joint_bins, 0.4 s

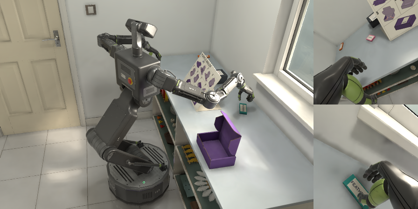R joints 59 47 -48 69 43 -68 48, 639 -416 845, 5 10 -99, 86 -51 -1, 42, tips 15 18 124, 21 75 125, 4 76 125, -13 76 121, -27 78 109. L joints 72 89 -74 121 80 -52 15, 417 346 903, -1 -1 -100, -94 34 1, 74, tips 15 -2 124, 21 -91 125, 4 -91 125, -13 -92 122, -27 -91 108. Torso joints 353. Base. Camera -855 -1323 1905, 51 65 -56, 79 -61 1

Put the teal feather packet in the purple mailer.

133 124 118 124 113 114 152 145 128 124 128 128 133 128 128 132 128 128 132 128 128 132 128 129 128 128 128 129 127 128 197 128 128 128 128 128 128 128 128 128 128 128 128 128 128 128 127 128 128 128
